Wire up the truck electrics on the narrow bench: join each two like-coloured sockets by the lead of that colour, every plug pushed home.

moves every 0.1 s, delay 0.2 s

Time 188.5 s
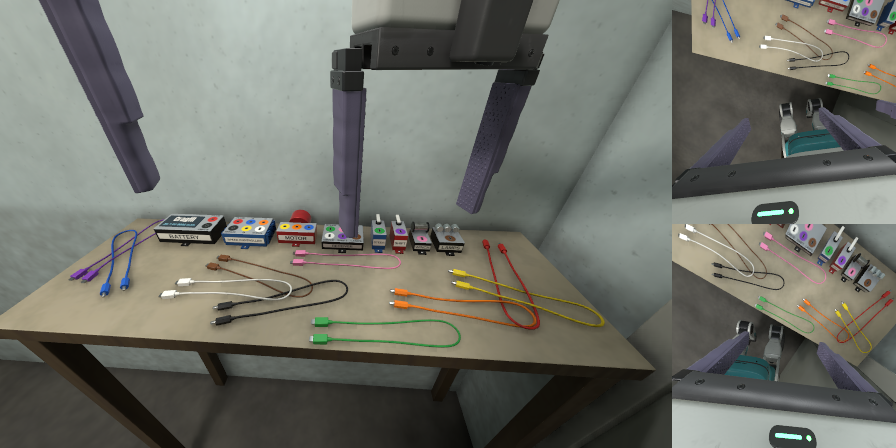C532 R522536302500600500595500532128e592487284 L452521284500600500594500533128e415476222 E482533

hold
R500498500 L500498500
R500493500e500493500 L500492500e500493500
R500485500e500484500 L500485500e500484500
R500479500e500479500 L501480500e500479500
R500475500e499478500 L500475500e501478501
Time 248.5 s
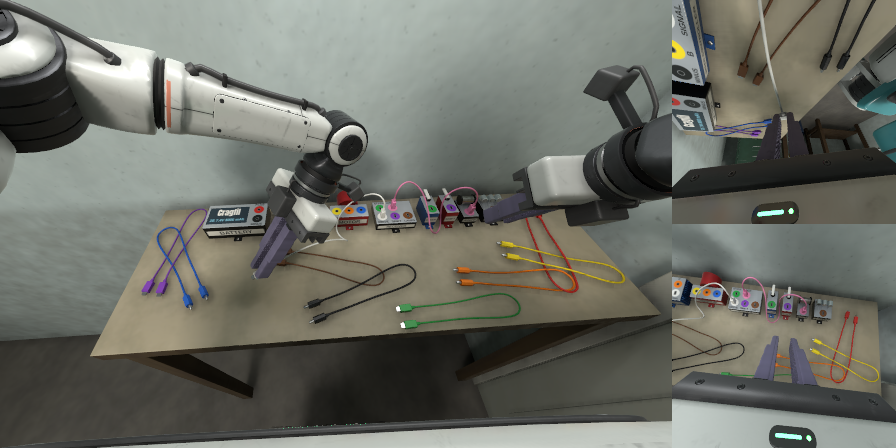C549 R571580319497588547600500505021e637533251 L468599304449580469553501415012e441519296 E498550

L518493518511510477500
L518496519510510476500e462496489
L517499521509510475500
L516501522509509475500
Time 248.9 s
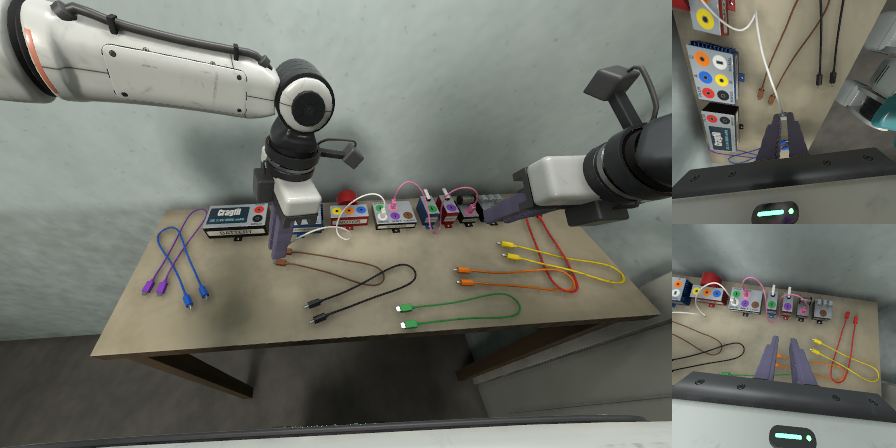C549 R571580319497588547600500505021e637533251 L476596311478597491540500408012e425512292 E498550

L513501524508509475500
L511500525507510474500
L509499526506510474500
L507499526505510474500e470530486
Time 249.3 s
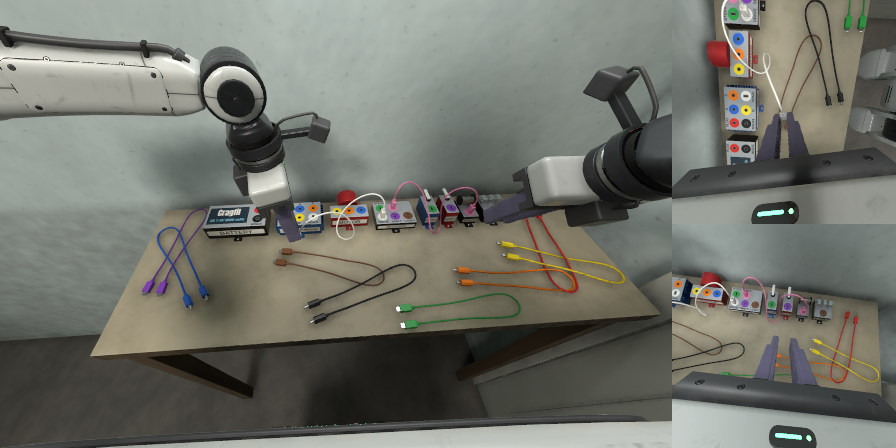C549 R571580319497588547600500505021e637533250 L482595322516599504526500403012e407516287 E498550

L506499527504510474500
L505499528504509476500
L505504529503505484500
L505509527501502493500
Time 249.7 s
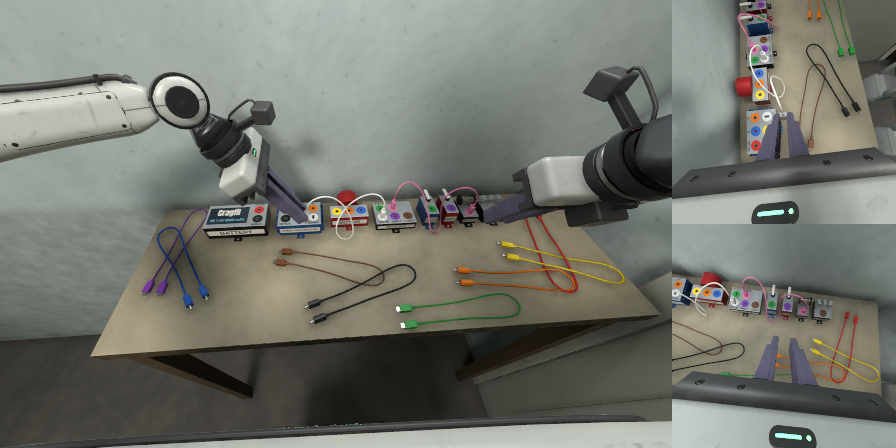C549 R571580319497588547600500505021e637533250 L485595333553584505511500401012e394530281 E498550

L505513517
L502514506
L500510501
hold
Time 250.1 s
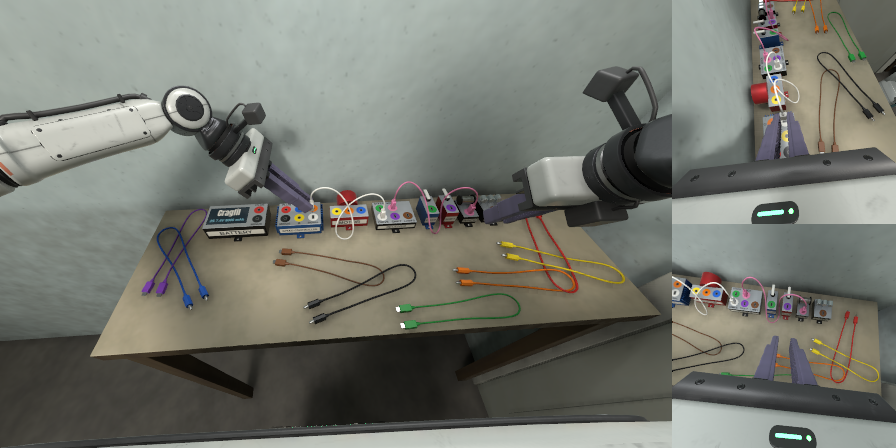C549 R571581319497588547600500505021e637533250 L487599343562578504507500400012e396540283 E498550

hold
hold
L500504499
L500508499501500501500
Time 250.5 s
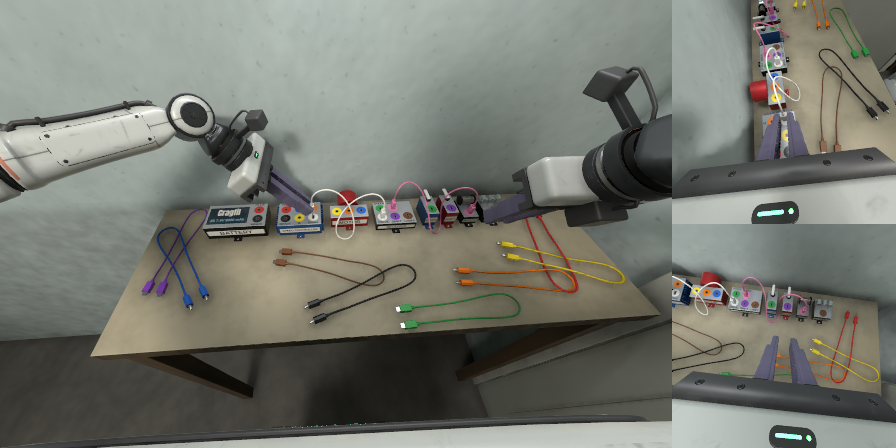C549 R571580319497588547600500505021e637533251 L487601343562578505508500400012e396541283 E498550

L501508499
L502505500
L501503500
L500504500e500498500
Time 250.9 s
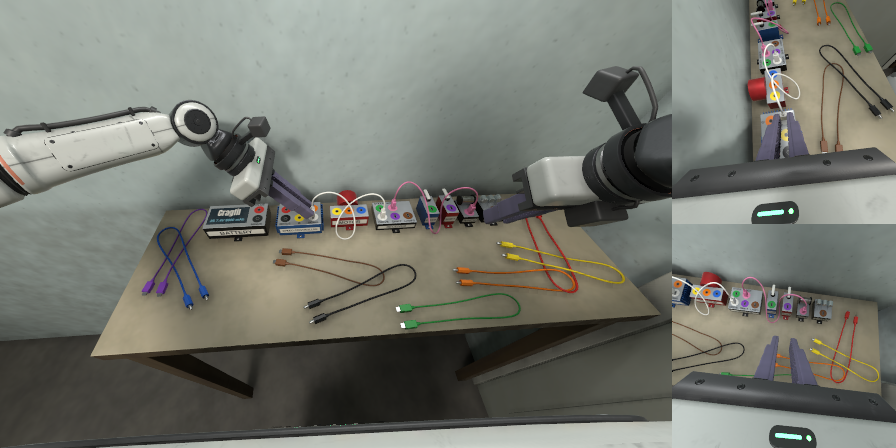C549 R571580319497588547600500505021e637533251 L487603343561579506508501400012e396542283 E498550

L500505500
L500507500
L500512500
L500515500
